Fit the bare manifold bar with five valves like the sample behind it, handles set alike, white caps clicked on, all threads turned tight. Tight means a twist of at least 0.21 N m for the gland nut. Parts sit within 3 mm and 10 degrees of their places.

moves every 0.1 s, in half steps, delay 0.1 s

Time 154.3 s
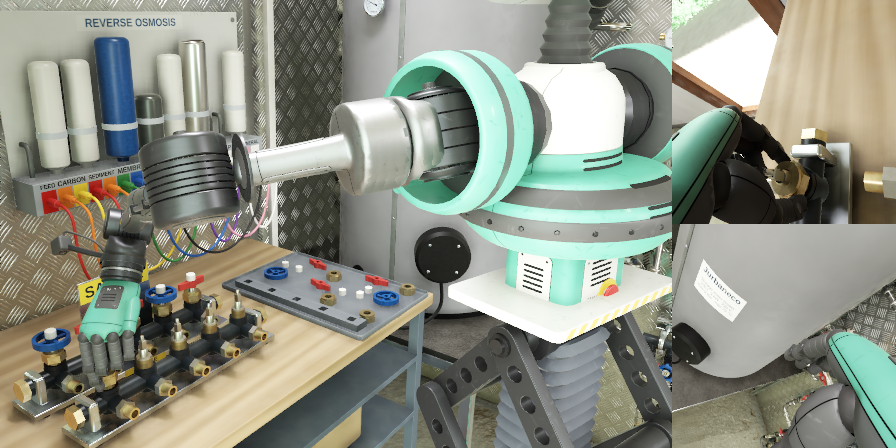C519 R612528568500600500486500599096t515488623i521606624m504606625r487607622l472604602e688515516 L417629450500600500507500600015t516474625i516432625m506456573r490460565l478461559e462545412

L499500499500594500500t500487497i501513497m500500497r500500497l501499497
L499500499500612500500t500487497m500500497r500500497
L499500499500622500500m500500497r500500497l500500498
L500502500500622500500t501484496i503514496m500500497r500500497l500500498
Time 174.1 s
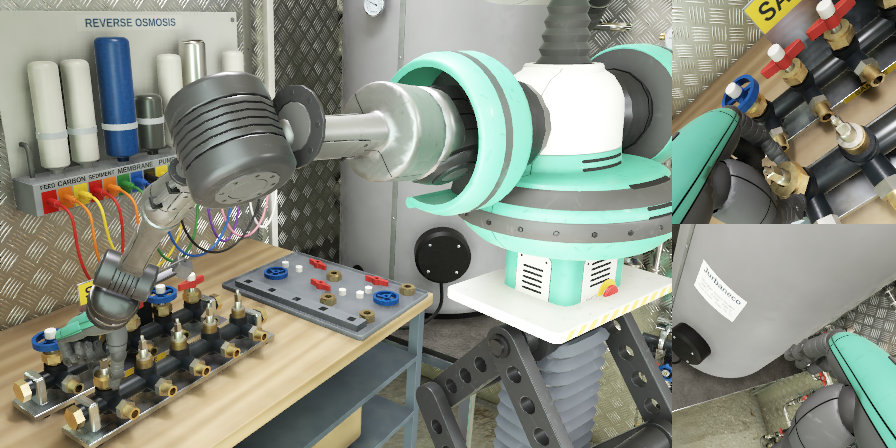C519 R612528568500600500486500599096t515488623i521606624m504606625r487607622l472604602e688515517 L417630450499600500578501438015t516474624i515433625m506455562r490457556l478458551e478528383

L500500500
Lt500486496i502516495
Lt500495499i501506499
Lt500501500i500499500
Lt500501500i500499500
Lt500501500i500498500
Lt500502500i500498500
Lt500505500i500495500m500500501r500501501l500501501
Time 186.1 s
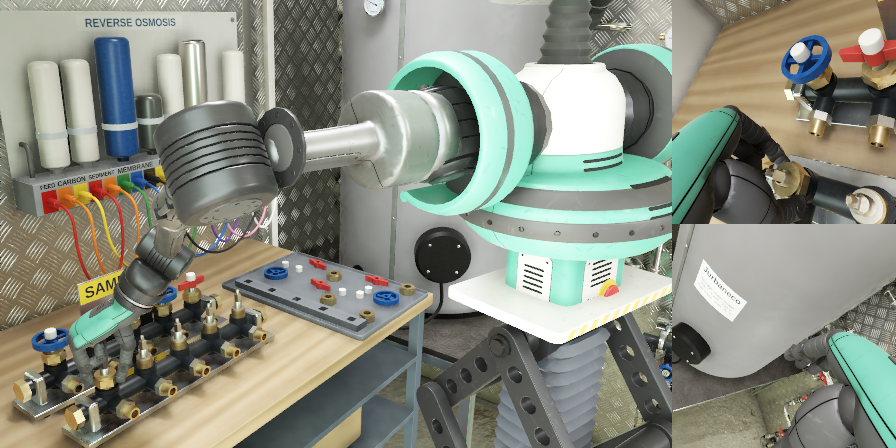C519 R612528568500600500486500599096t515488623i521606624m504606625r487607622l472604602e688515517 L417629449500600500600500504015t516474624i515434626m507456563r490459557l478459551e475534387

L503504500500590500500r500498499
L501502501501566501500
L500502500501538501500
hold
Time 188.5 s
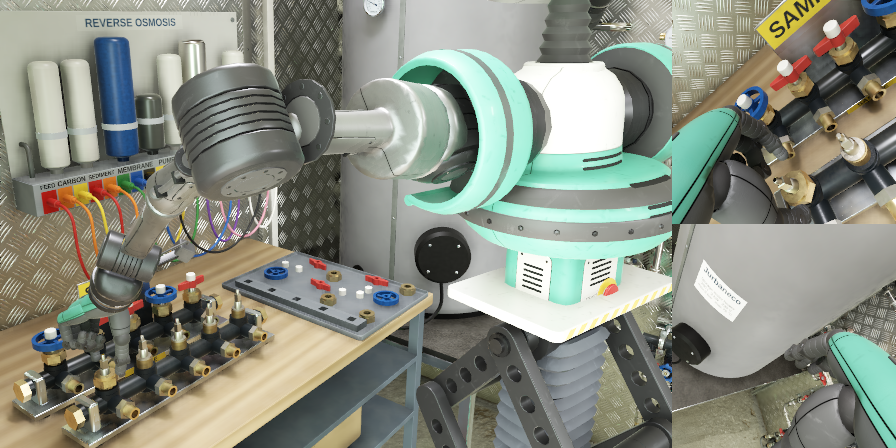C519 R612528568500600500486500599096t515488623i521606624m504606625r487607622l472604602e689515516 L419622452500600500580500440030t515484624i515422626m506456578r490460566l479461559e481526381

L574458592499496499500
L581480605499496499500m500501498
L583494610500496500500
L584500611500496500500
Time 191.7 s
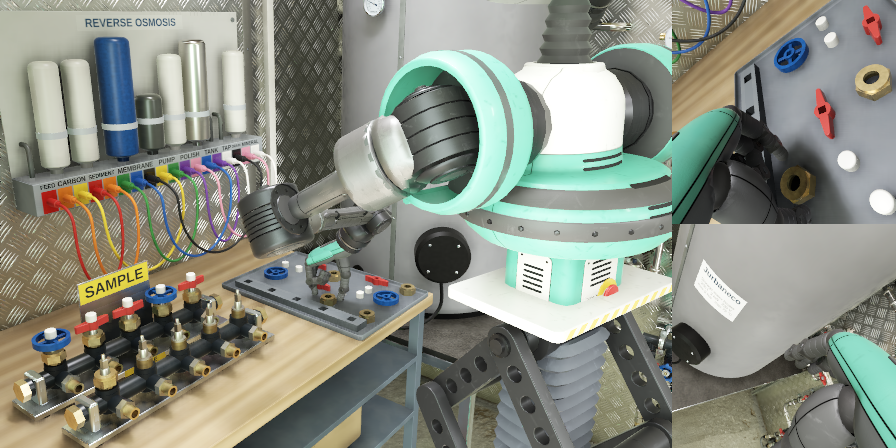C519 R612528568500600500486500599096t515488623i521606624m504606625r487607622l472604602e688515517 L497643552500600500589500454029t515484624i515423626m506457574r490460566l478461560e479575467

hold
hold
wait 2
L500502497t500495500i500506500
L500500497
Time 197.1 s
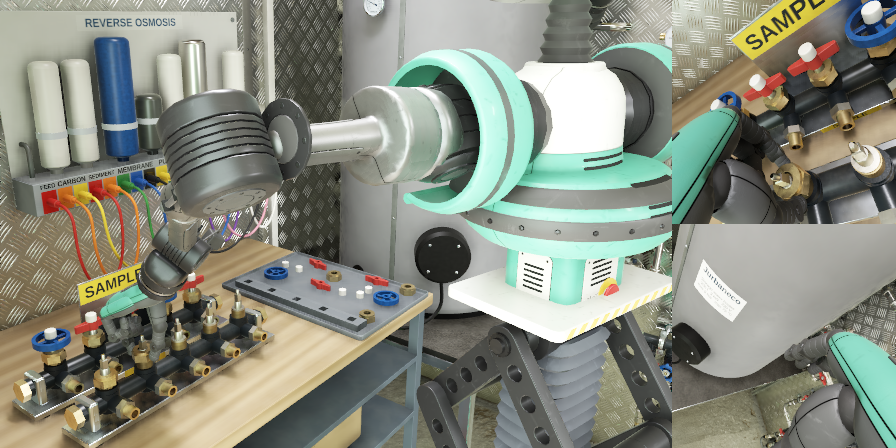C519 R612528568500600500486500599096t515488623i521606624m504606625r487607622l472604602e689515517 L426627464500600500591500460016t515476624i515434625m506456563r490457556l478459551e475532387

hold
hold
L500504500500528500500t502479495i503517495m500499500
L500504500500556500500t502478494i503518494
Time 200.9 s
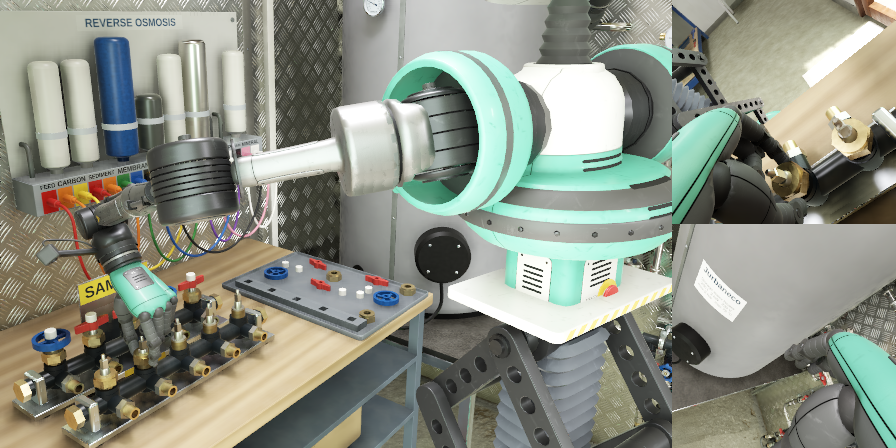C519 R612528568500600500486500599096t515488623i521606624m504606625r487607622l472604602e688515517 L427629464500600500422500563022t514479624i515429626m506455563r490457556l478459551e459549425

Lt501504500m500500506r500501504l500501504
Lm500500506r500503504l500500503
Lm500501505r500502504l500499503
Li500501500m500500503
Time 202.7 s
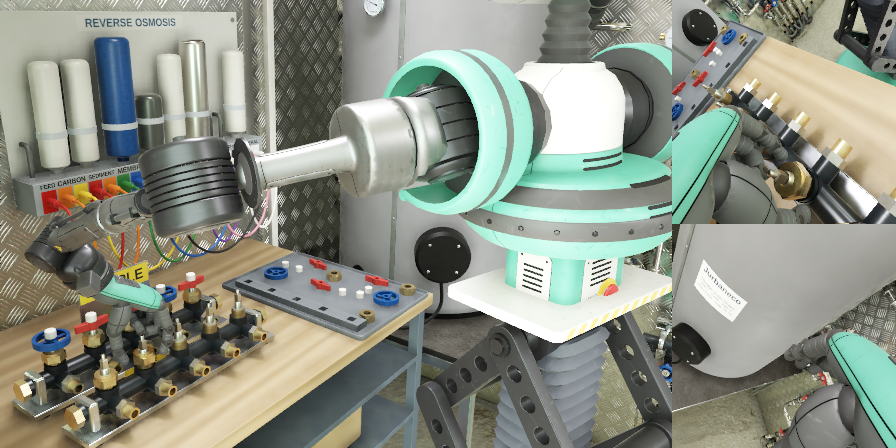C519 R612528568500600500486500599096t515488623i521606624m504606625r487607622l472604602e689515517 L427628464500600499424499435029t515484624i515423626m506457574r490459566l479461560e464545405

L501500499501382501500
L501500499500394500500e537458441
L501500499501406501500
L501498501501424501500
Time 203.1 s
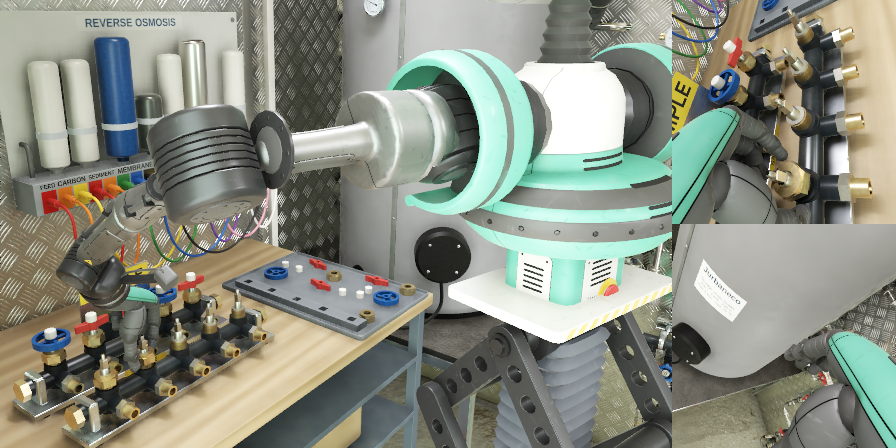C519 R612528568500600500486500599096t515488623i521606624m504606625r487607622l472604602e688515517 L427628464500600499495499400029t515484624i515423626m506457574r490459566l479461560e472535390

L501498501501440501500
L501498501501450501500
L501500501500458500500
L501500501501460499500e503492497
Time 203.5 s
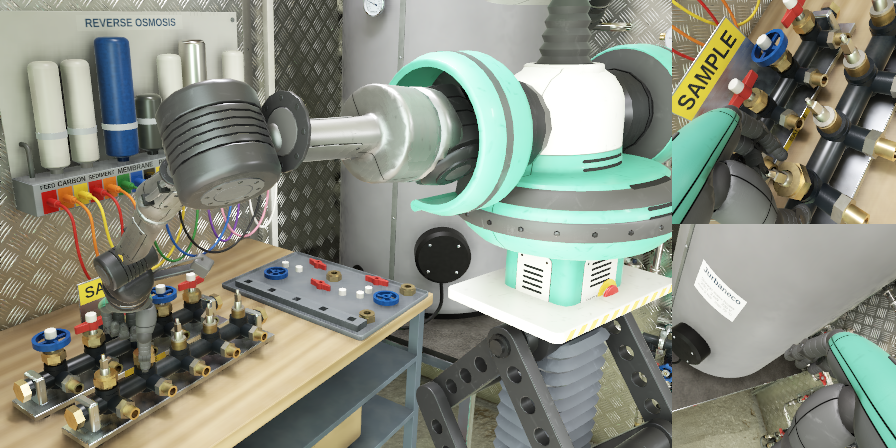C519 R612528568500600500486500599096t515488623i521606624m504606625r487607622l472604602e688515517 L427628464500600499541500409029t515484624i515423626m506457574r490459566l479461560e475529387

L500500500501458499500
L500500500500454500500
L501500499499444501500e509524486
L500500500499430501500
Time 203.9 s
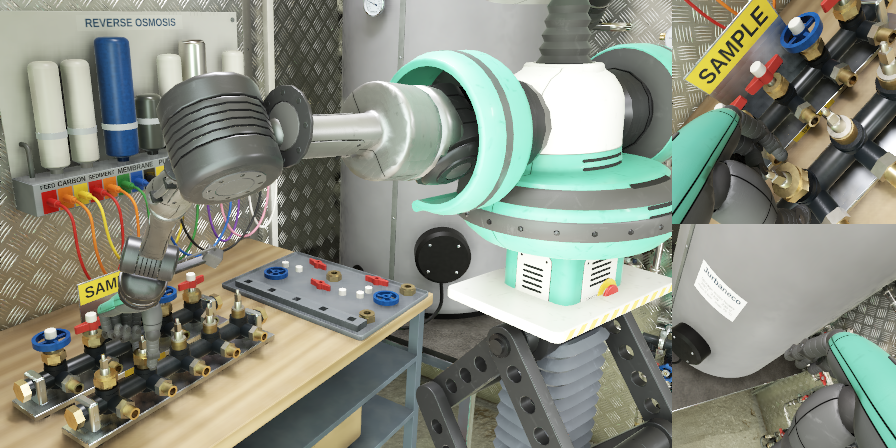C519 R612528568500600500486500599096t515488623i521606624m504606625r487607622l472604602e688515517 L427628464501600500565499424030t515484624i515423626m506457574r490459566l479461560e476529386

L499498501500414500500
L500500500499396501500
L500500500499382501500
L500500500499376501500
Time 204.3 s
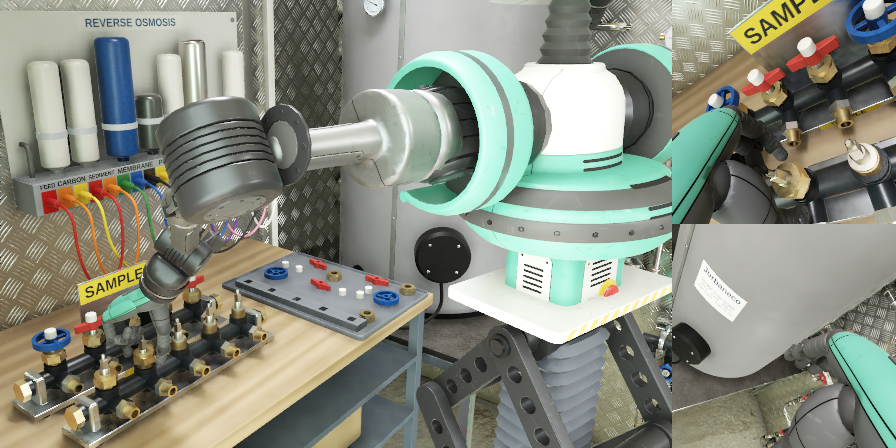C519 R612528568500600500486500599096t515488623i521606624m504606625r487607622l472604602e688515517 L427628464501600501596499471030t515484624i515423626m506457574r490459566l479461560e474534388

L500500500497374500500
L500500500497374500500
L503498500497374500500e463536590
L503498500496374499500m500499500
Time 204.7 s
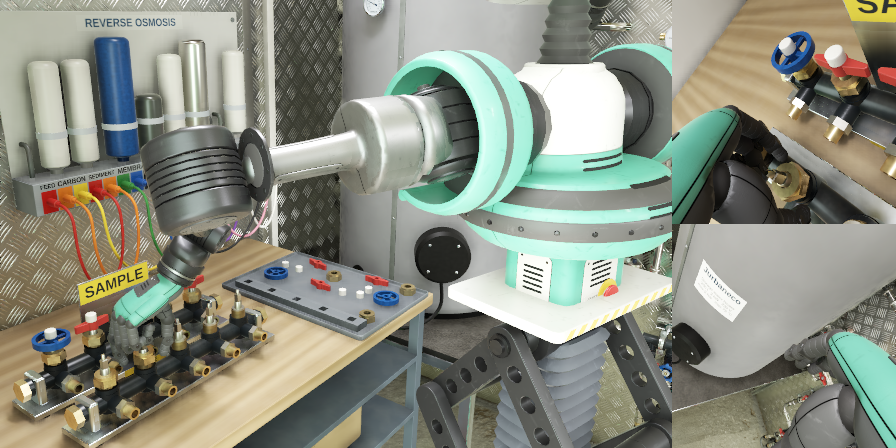C519 R612528568500600500486500599096t515488623i521606624m504606625r487607622l472604602e688515517 L426628464500600502584499555030t515484624i515423626m506457574r490459566l479461560e466543402

L501496501496380499500
L503498500497396497500
L501498501499422499500
L503500500500458497500m500501500
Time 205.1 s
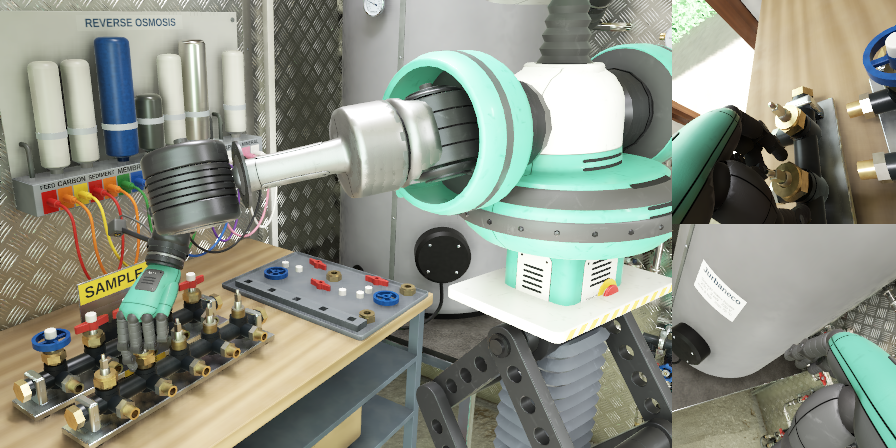C519 R612528568500600500486500599096t515488623i521606624m504606625r487607622l472604602e688515517 L427628464499600500518500598030t515484624i515423626m506456574r490459566l479461560e461548416

L503500500
hold
hold
Lt500496500i500506500
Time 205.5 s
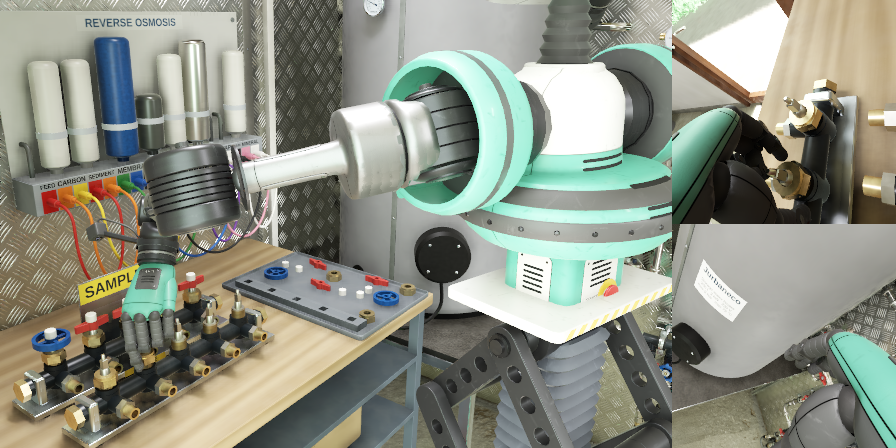C519 R612528568500600500486500599096t515488623i521606624m504606625r487607622l472604602e688515517 L427628464500600500499500600030t515484624i515423626m506457574r490459566l479461560e461550419

L500500500t500495500
Li500506500
Lt500496500i500506500
Lt500496500i500507500
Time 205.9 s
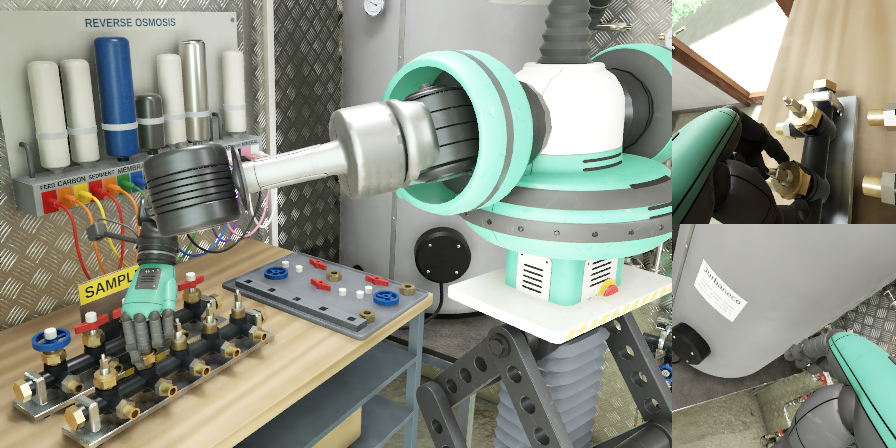C519 R612528568500600500486500599096t515488623i521606624m504606625r487607622l472604602e688515517 L427628464500600500500500600022t515480624i515429626m506457574r490459566l479461560e461550419

Li500507499
Lt500496500i500501499
Lt500496500
Lt500499500i501504499
Lt501493498i502513497m500500498r500500499l500500499
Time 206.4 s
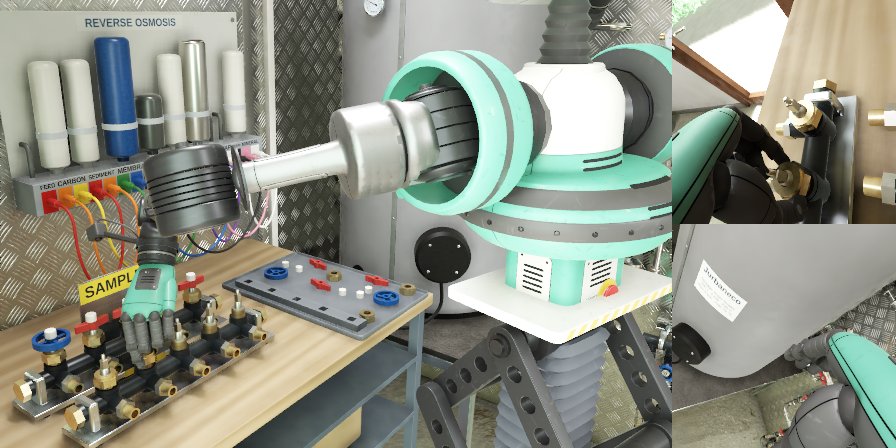C519 R612528568500600500486500599096t515488623i521606624m504606625r487607622l472604602e688515517 L427628464500600500500500600016t515475624i515431625m506457574r490459566l479461560e461550419

Lt501486496i503520495m500500497r500500497l501500497
Lt501482495i503522493m500500497
Lm500500497r500500497l501499497
Lm500500497r500500497l501500497
L501500501m500500497l500500498
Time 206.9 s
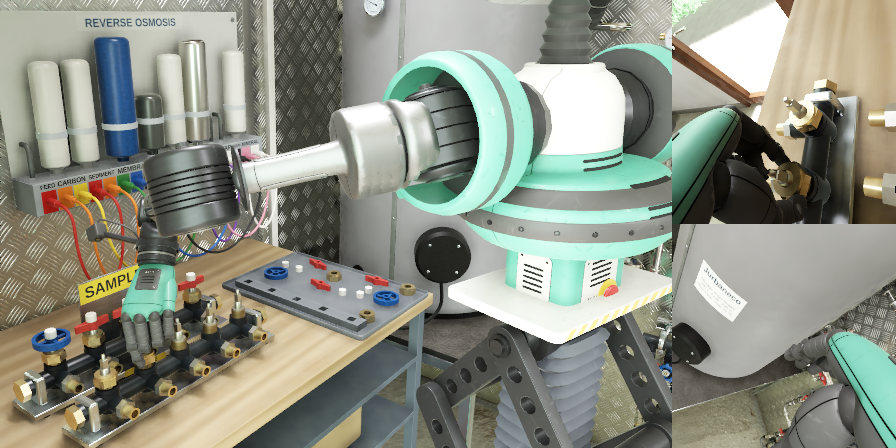C519 R612528568500600500486500599096t515488623i521606624m504606625r487607622l472604602e688515517 L427628464500600500500500600014t515474624i515434625m506456571r490460563l479461557e461550419

Lm500500497r500500497l500500498
hold
Lm500500497r500499497l500499498
hold
L501502501m500500497l500499498
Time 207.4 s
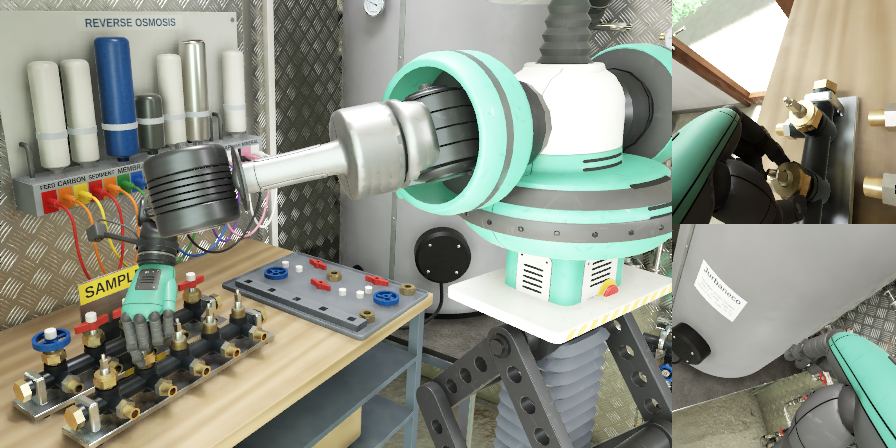C519 R612528568500600500486500599096t515488623i521606624m504606625r487607622l472604602e688515517 L427628464500600500500500600014t515474624i515434625m507456566r491459558l479460553e461550419

L501502501500512500500m500499498r499499498
L501502501500540500500
L500502500500574500500e504480468
L500502500500602500500m500499499r500499499l500499499
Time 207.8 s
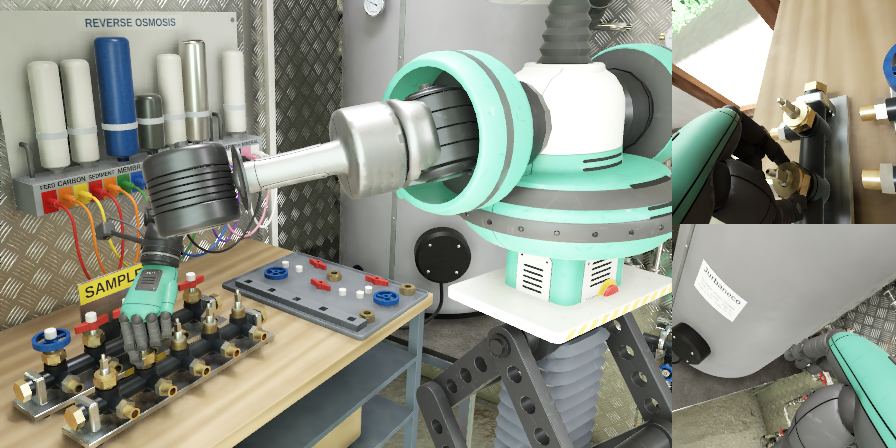C519 R612528568500600500486500599096t515488623i521606624m504606625r487607622l472604602e688515517 L427629464500600500517500599015t516474624i515434625m507455563r490458556l478459551e461549417

L500502500500618500500
L500502500500622500500
L501502501500624500500
L501502501500624500500
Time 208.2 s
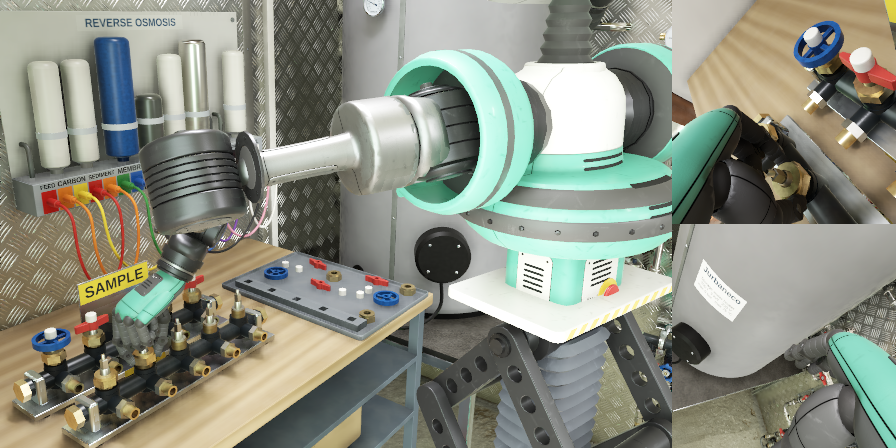C519 R612528568500600500486500599096t515488623i521606624m504606625r487607622l472604602e688515517 L427628464500600500583500556015t515474624i515434625m507455562r490457555l478458550e464544405

L501502501500624500500
L501504501501624499500
L503502500501618499500e540468447
L503502500501600499500
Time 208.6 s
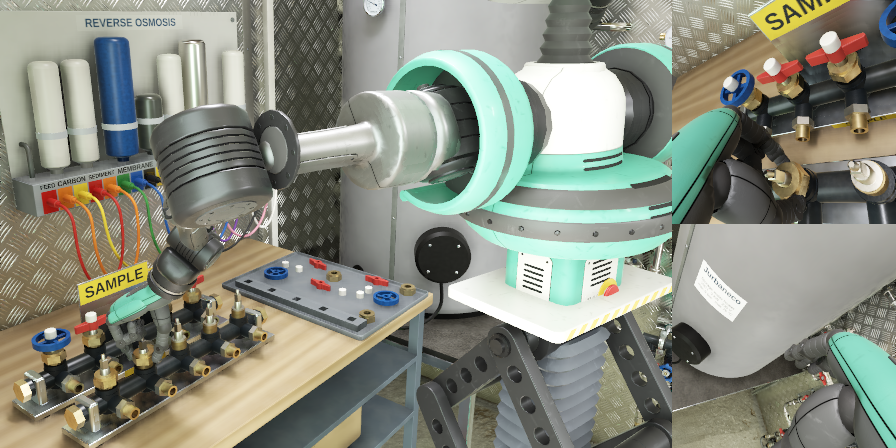C519 R612528568500600500486500599096t515488623i521606624m504606625r487607622l472604602e688515517 L427628464500600499596500472015t515474624i515434625m507455562r490457555l478458550e473536390

L503504500501582499500
L501502499501568499500
L501502499501556499500
L501502499501546499500
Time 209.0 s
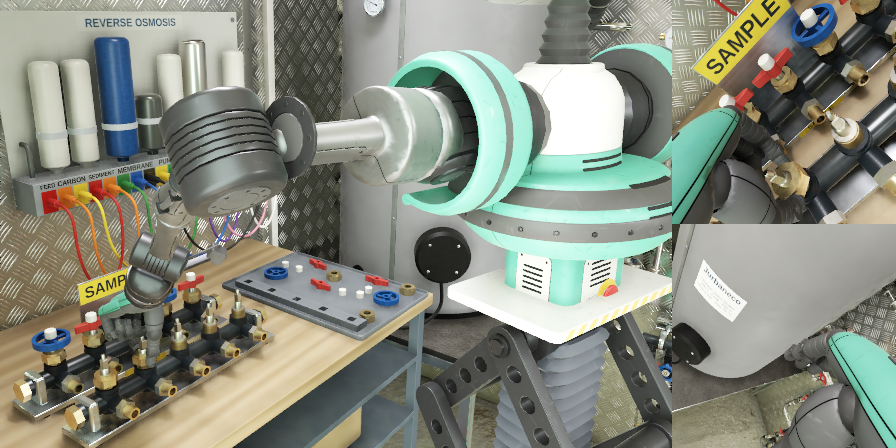C519 R612528568500600500486500599096t515488623i521606624m504606625r487607622l472604602e688515517 L427629464500600499566500425015t514474624i515434625m507455562r490457555l478458550e476531385

L500502500501540499500
L500502500501540499500
L501502499500544500500
L501502499500548500500
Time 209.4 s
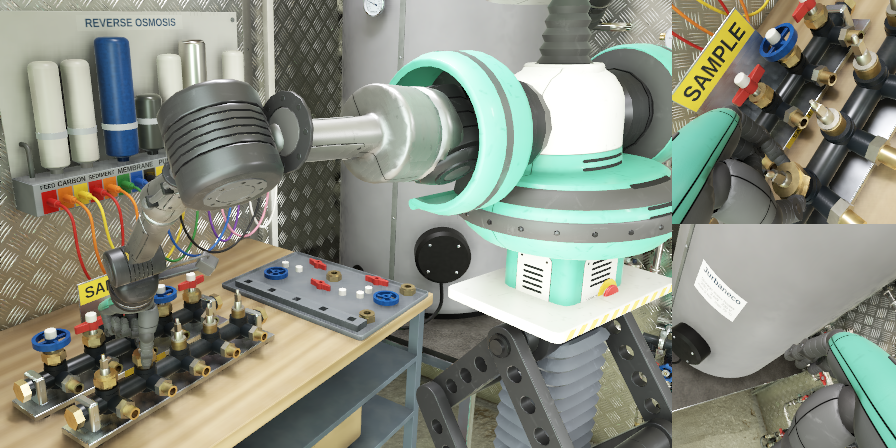C519 R612528568500600500486500599096t515488623i521606624m504606625r487607622l472604602e688515517 L427629464500600500542500409015t515474624i515434625m507455562r490457555l478458550e475530386

L501502499499556499500
L501502499499574499500
L501502501501590499500
L501502501501606499500
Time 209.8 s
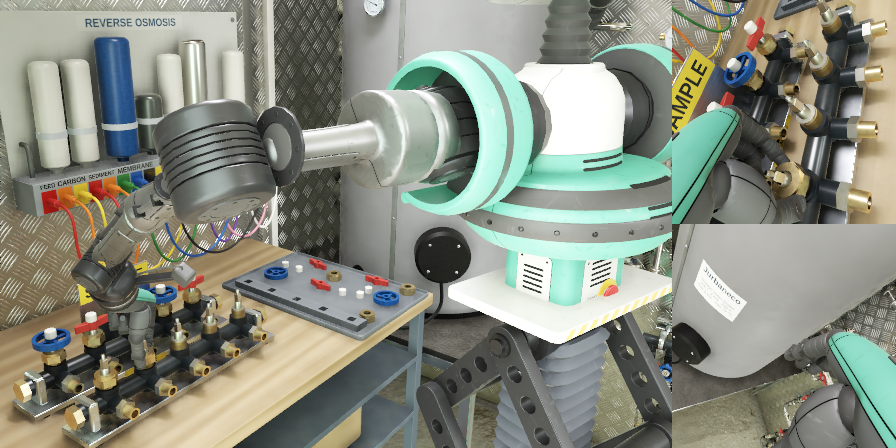C519 R612528568500600500486500599096t515488623i521606624m504606625r487607622l472604602e688515517 L427629464499600499499499400015t515474624i515434625m507455562r490457555l478458550e474535388

L501500501500618500500t502482495i503520494
L501500501500624500500
L500502500499626499500
L501500499497626500500e465536602
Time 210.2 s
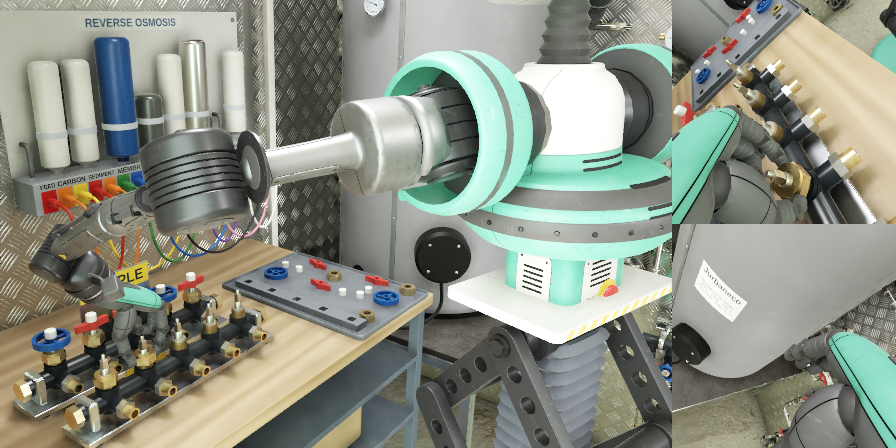C519 R612528568500600500486500599096t515488623i521606624m504606625r487607622l472604602e688515517 L427629464500600501427501432015t516475624i515434625m507455562r490457555l478458550e466543401

L501500499497626500500
L500500500497626500500
L500502500496624501500
L500500500497612503500e491500545
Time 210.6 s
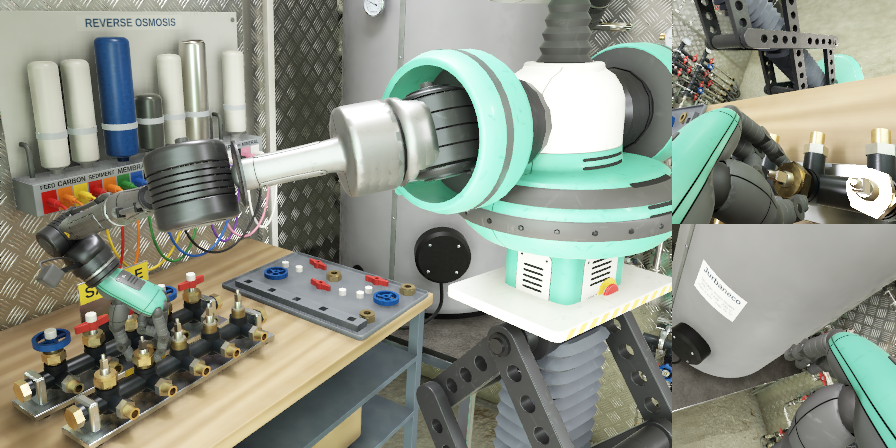C519 R612528568500600500486500599096t515488623i521606624m504606625r487607622l472604602e689515517 L427629464501600501401500512016t517475624i515435625m507455562r490457555l478458550e460549419

L499500499499594501500
L497500500497560500500
hold
hold
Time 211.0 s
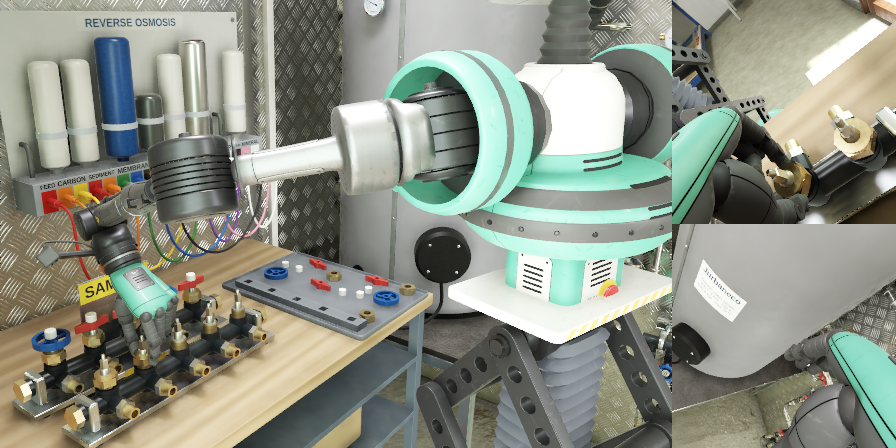C519 R612528568500600500486500599096t515488623i521606624m504606625r487607622l472604602e688515517 L427629464501600500422500563015t517475624i515434625m507455562r490457555l478458550e459548425

hold
Lt499489497i502512497
Lt500498500i500502500
Lt500501500i500499500
L500500500t500502500i500499500
Lt500502500i500499500
Lt500503500i500499500
Lt499507500i500492499m500501503r500501502l500501502
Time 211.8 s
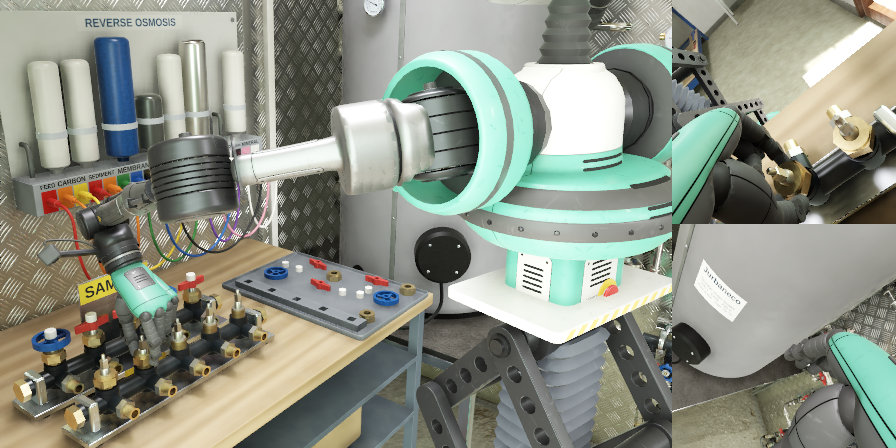C519 R612528568500600500486500599096t515488623i521606624m504606625r487607622l472604602e688515517 L427629464500600500422500563019t517477624i515431626m507455562r490457555l478458550e459548426

Li501491499m500502507r500501504l501502505
Lt498504500m500502507r500502507l500501504
Li500498500m500501507r500501506l501502503
Lm500500505l501501504
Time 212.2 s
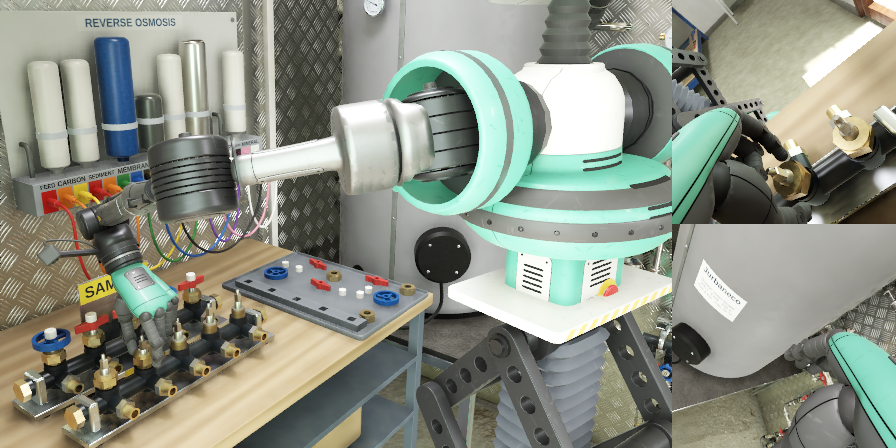C519 R612528568500600500486500599096t515488623i521606624m504606625r487607622l472604602e688515517 L427629464500600500422500563029t516483624i515423625m507457569r490459560l478460554e459548426

Lr500500502l501501504
L500498500r500500502
Lm500500501r500500502
L500496500501490501500
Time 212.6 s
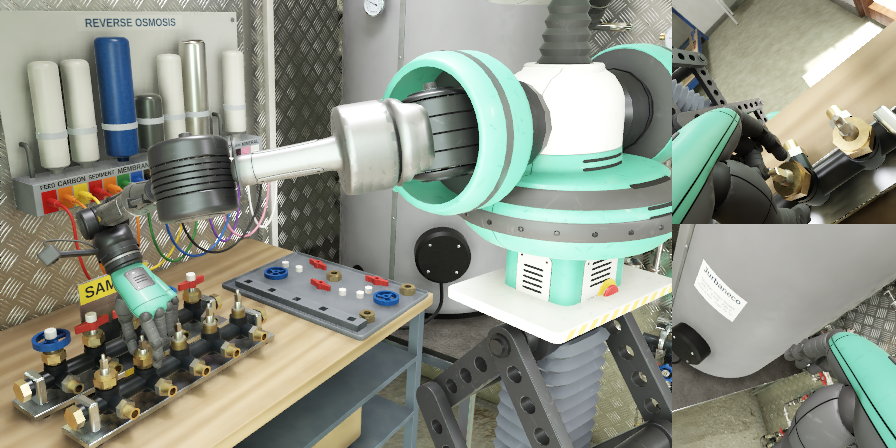C519 R612528568500600500486500599096t515488623i521606624m504606625r487607622l472604602e688515517 L427629464500600500422500563029t515484624i515423625m507457573r490460564l479461559e459548426

L500496500501460501500
L500496500500428500500l500500501
L499498501500400500500
L497500500500384500500e507492453
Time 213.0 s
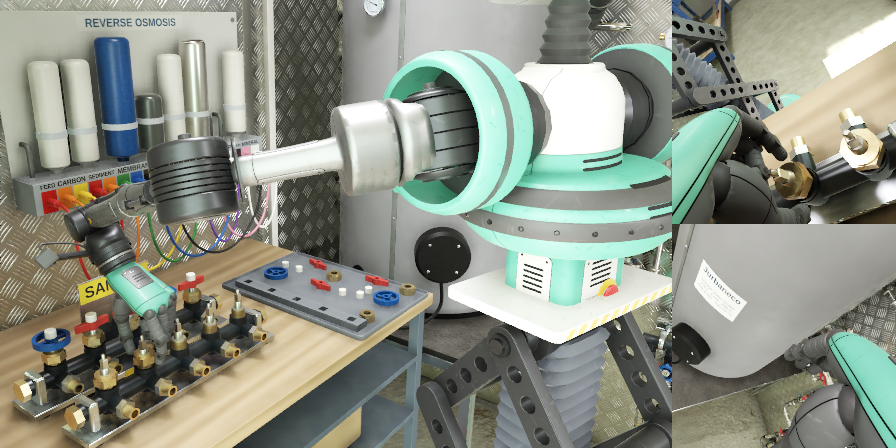C519 R612528568500600500486500599096t515488623i521606624m504606625r487607622l472604602e688515517 L427628464500600500409500541029t515484624i515423625m507457574r490460566l479461559e460549424

L499500499503376500500
L501500499503376500500
L501498499503376500500
L500498500501376501500
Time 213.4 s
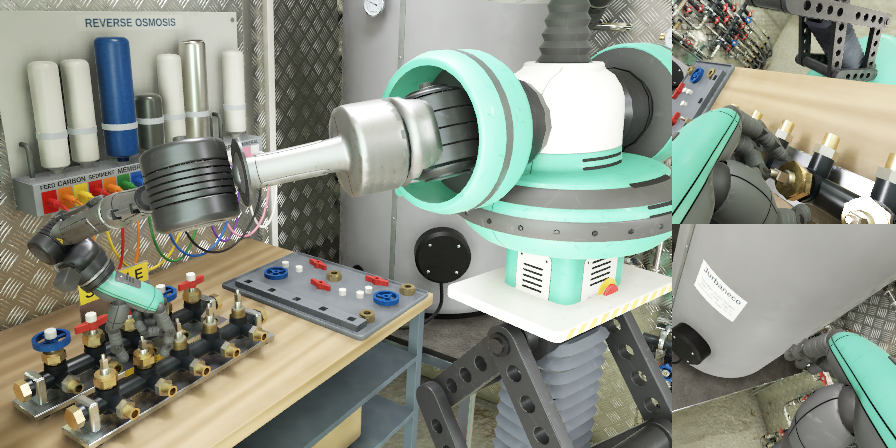C519 R612528568500600500486500599096t515488623i521606624m504606625r487607622l472604602e689515517 L427629464500600499408499460029t515484624i515423625m507457574r490460566l479461560e462546412

L500498500500374500500
L500498500503378500500
L501500499501388501500
L501500499501398501500
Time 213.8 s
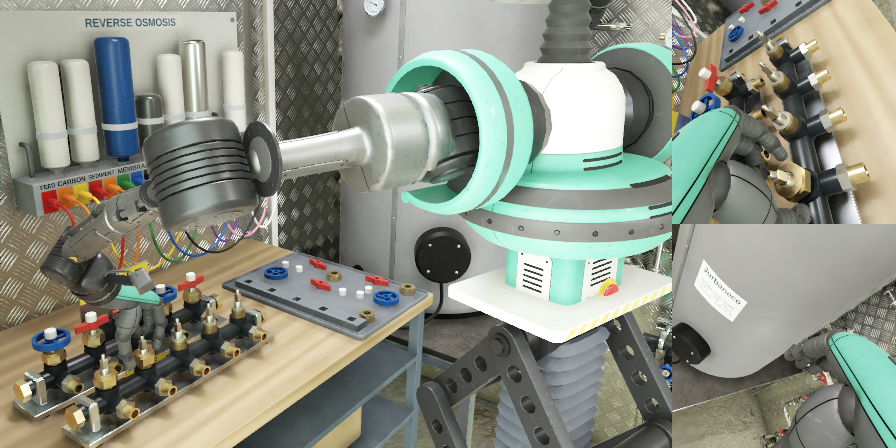C519 R612528568500600500486500599096t515488623i521606624m504606625r487607622l472604602e689515517 L427628464500600499471499404029t515484624i515423625m507457574r490460566l479461560e470538394

L501500501501418501500
L501498501501436501500
L501498501501448501500e509480492
L500498500501454501500
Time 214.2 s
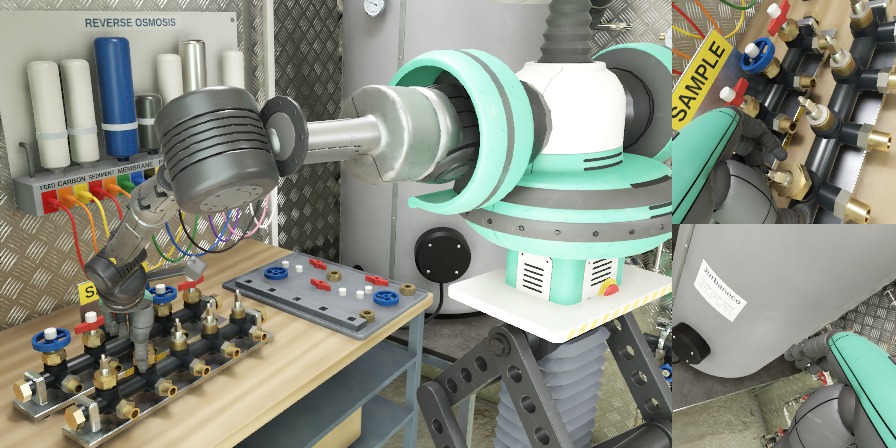C519 R612528568500600500486500599096t515488623i521606624m504606625r487607622l472604602e689515517 L427628464500600499530499405029t515484624i515423625m507457574r490460566l479461560e474531387

L501500501500458500500
L503500500500460500500e504500496
Re500498497 L501500501500458500500m499499500
L500500500500446500500e509524486
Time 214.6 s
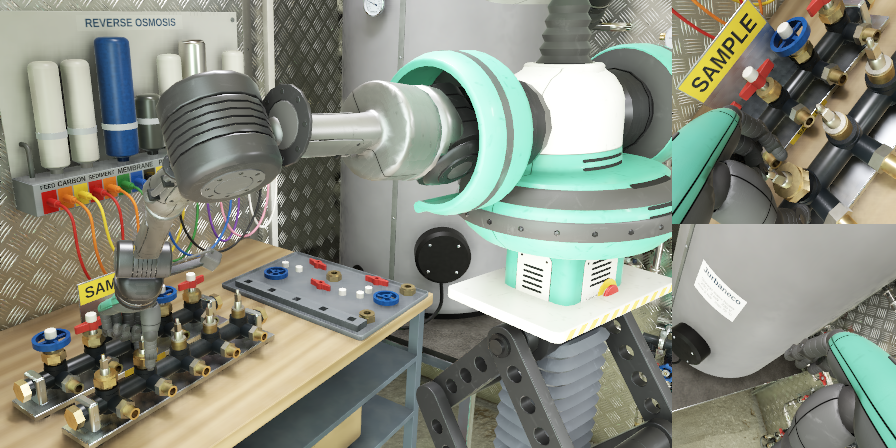C519 R612528568500600500486500599096t515488623i521606624m504606625r487607622l472604602e688515517 L427628464500600499557499418029t515484624i515423625m507457574r490460566l479461560e475529387

L500500500500432500500
L499500501501418501500
L500500500499400501500
L499500501499384501500
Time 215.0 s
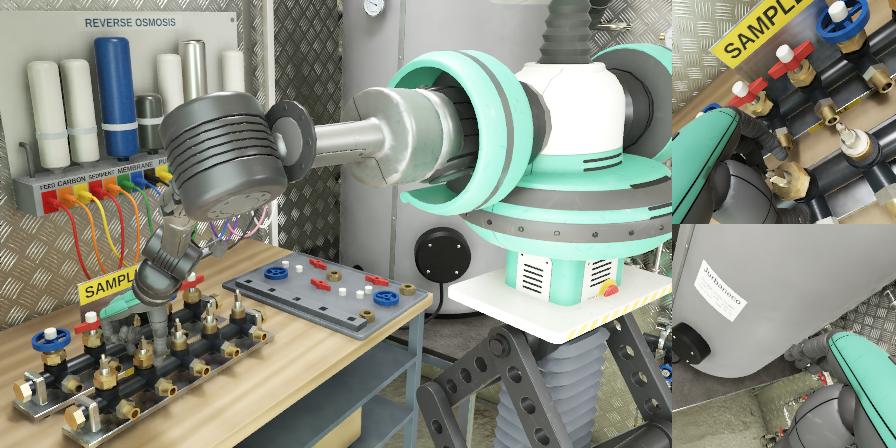C519 R612528568500600500486500599096t515488623i521606624m504606625r487607622l472604602e688515517 L427628464501600500587500450029t515484624i515423625m506456574r490460566l479461560e476533386

L499500501499376501500m501501500
L500500500497374500500
L501498499497374500500
L503498500497376500500e460532593
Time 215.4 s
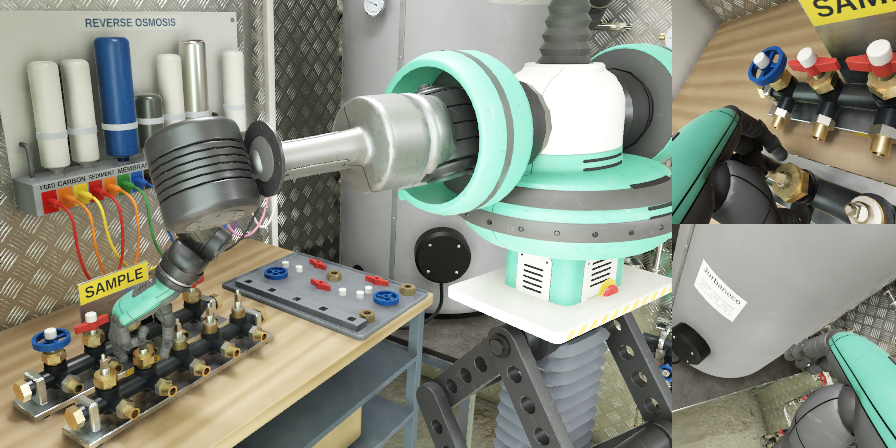C519 R612528568500600500486500599096t515488623i521606624m504606625r487607622l472604602e688515517 L426628464500600501595500531029t515484624i515423625m506456574r490460566l479461560e468540397

L503498500497376500500
L501496501497378497500
L503500500497392497500
L501500501497416497500
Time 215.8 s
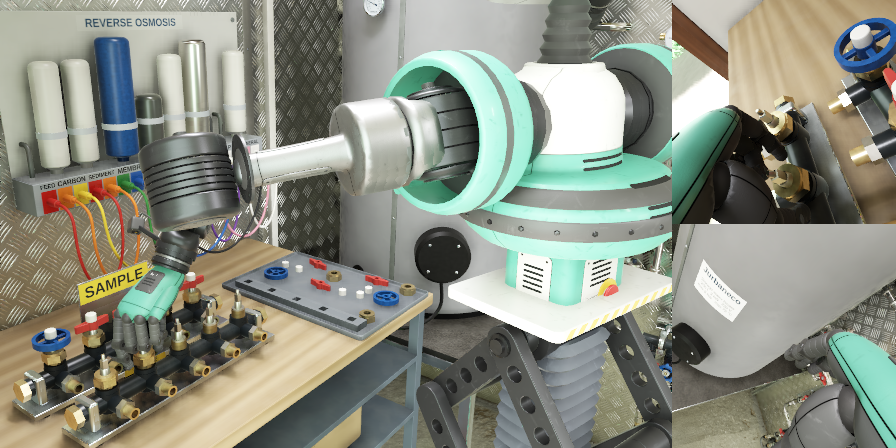C519 R612528568500600500486500599096t515488623i521606624m504606625r487607622l472604602e688515517 L427628464499600501539499592029t515484624i515423625m507457574r490460566l479461560e462546413

L501498501499452499500
L501498501m499500500
hold
hold
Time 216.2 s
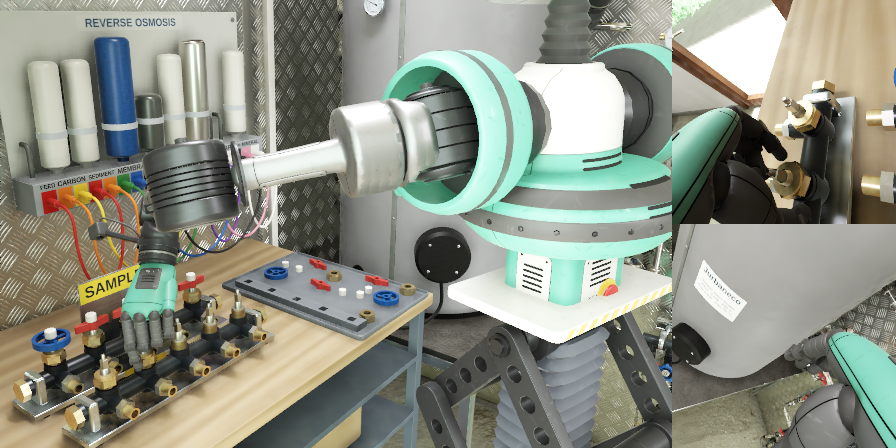C519 R612528568500600500486500599096t515488623i521606624m504606625r487607622l472604602e688515517 L427628464499600500501500600029t515484624i515423625m506457574r490460566l479461560e460549419

L501500499t500497500i500503500
L501502499t500495500i500504500
Li500504500
L501502499t500496500i500504500
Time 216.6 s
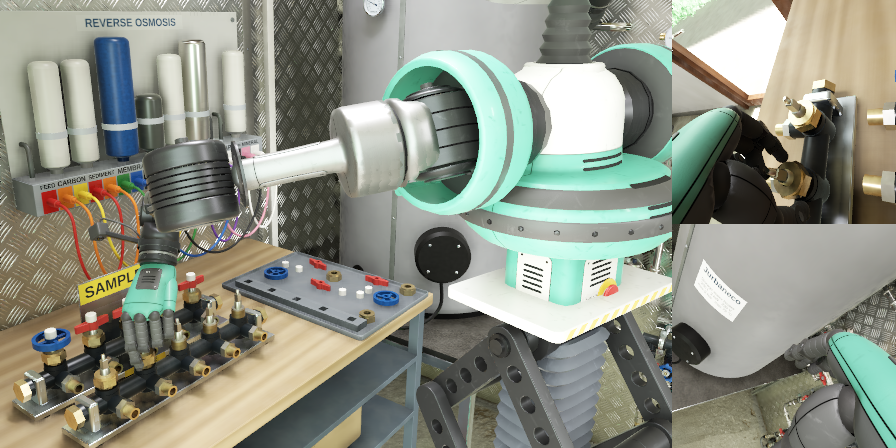C519 R612528568500600500486500599096t515488623i521606624m504606625r487607622l472604602e688515517 L427628464500600500501500600024t515480624i515425625m506457574r490460566l479461560e460549419

Lt500496500i500504500
L500502500i500504500
L500502500t500496500i500504500
Lt500496500i500504500
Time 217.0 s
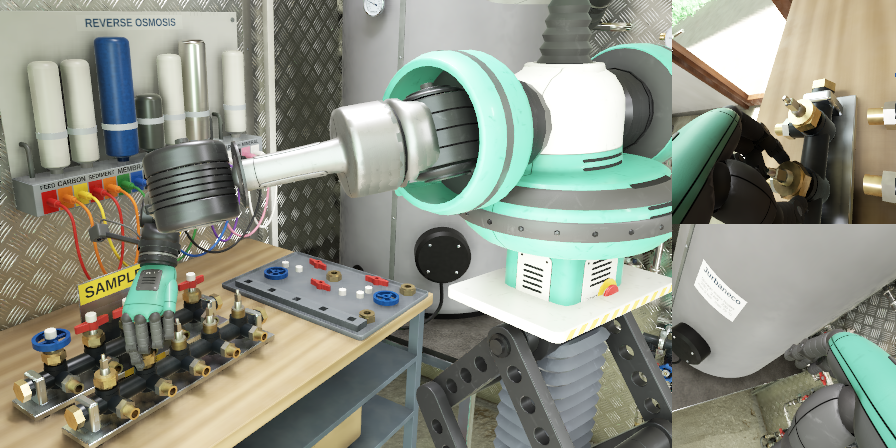C519 R612528568500600500486500599096t515488623i521606624m504606625r487607622l472604602e688515517 L427629464500600500501500600018t515476624i515429625m506457574r490460566l479461560e460549419

Li500504500
L500500500500504500500t499500500i500501500
L500500500500530500500t500492498i501508498m501500499r500500499l500499499
L500500500500562500500t501485496i502515496m501500497r500500497l501500497
L500500497500594500500t501481494i502519494l501500497
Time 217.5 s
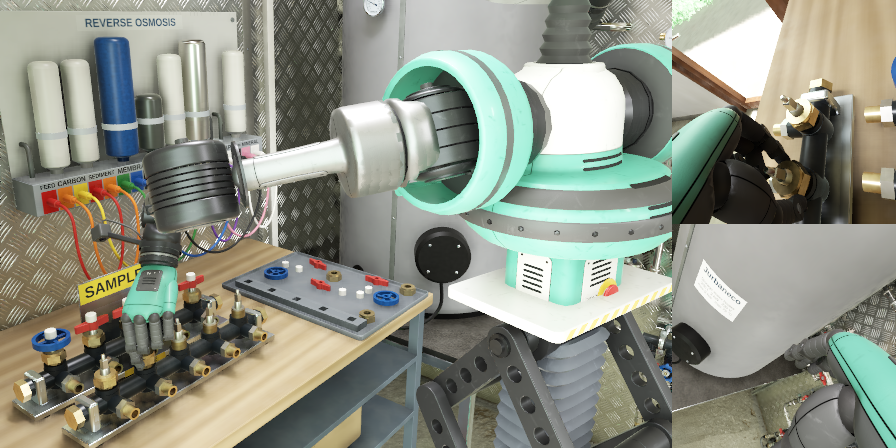C519 R612528568500600500486500599096t515488623i521606624m504606625r487607622l472604602e688515517 L427629464500600500508500600015t515474624i515431625m506457574r490460566l479461560e461549418

L500500497500612500500m500500497r500500497l501500497
L499500499500622500500t501481494i502519494m500500497r500500497l501500497
L500500500500624500500i503519495m500500497r500500497
L500500500500624500500t501481495m500500497r500500497l500500498
